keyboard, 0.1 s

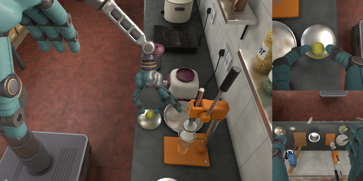R -198 302 307, 0 100 0, 7 0 100, 202, tips 0 -119 232, 37 116 235, 0 116 235, -37 116 235. L 64 971 714, 3 85 -53, -99 9 8, 51, tips 0 41 232, 37 -163 208, 0 -38 234, -37 -164 206. Camera 1024, -1 75 66, 100 1 0

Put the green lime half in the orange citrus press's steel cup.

L> f5
